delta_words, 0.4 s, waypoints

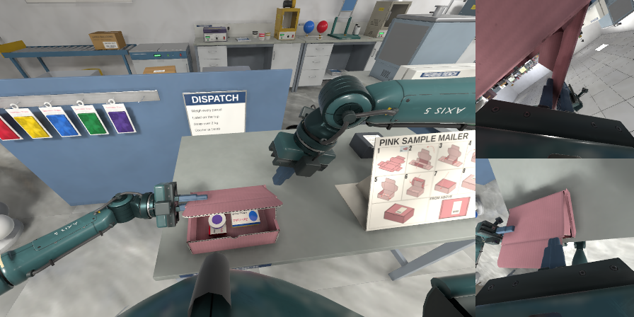R 95 312 275, -29 95 12, 95 27 12, 0. L -94 411 283, 99 1 11, -6 -76 64, 9. Base. Head -6 42. Camera 1360, 0 67 74, 100 0 0

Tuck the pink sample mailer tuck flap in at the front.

R left 83 up 8 near 26 tipaway 1 tipright 7 open 1 L down 1 tipaway 0 close 9
